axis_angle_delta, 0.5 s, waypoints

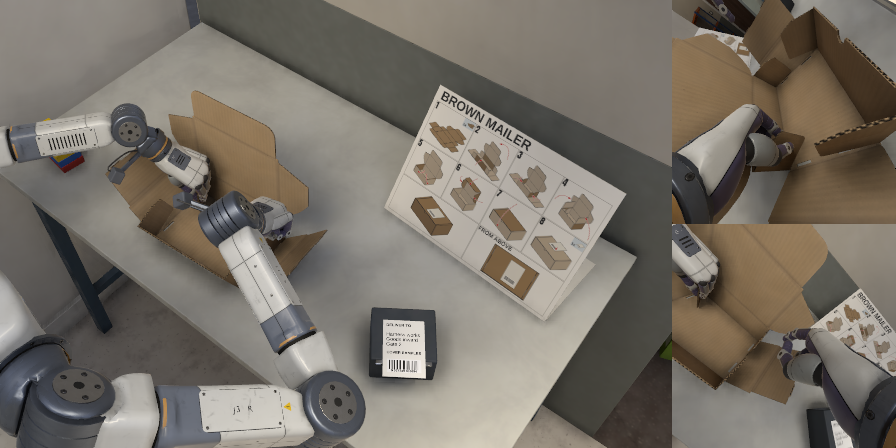R 527 -85 174, 1 1 -100, 97 24 2, 0, tips 32 78 94, 29 110 121, 6 40 64, -10 38 59, -22 38 54. L 594 180 47, 20 4 -98, -27 96 -2, 0, tips 18 -46 123, 16 -57 126, 7 -46 60, -10 -43 56, -22 -42 50. Base. Camera -1 -675 1219, 48 38 -79, 63 -78 0

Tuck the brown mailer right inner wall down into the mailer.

right position: -0.1 -9.5 -0.8; rotation: 0.02 -0.14 -0.99 8.3; thumb: 0.1 0.0 0.0; index: 0.0 -0.1 0.0; middle: 0.0 0.0 0.0; ring: 0.0 0.0 0.0; little: 0.0 0.0 0.1
left position: 0.2 0.7 -2.1; rotation: 0.18 0.98 0.09 2.1; thumb: 0.1 -2.6 -1.3; index: 0.6 3.0 -1.5; middle: 0.0 0.1 0.2; ring: 0.0 0.0 0.0; little: 0.0 0.0 0.0
